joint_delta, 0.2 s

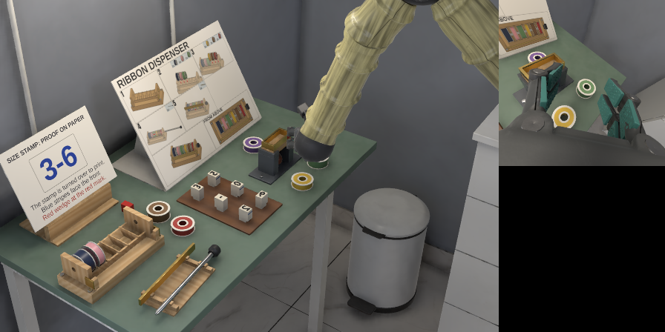R joints 140 -1 -19 125 -86 -44 -20, 563 -562 129, -5 -85 -52, -100 7 -1, 70. Torso joints 563. Camera 754 986 1153, -2 -81 -58, -100 3 0

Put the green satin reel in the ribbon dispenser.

R430484453525354486651500 T499
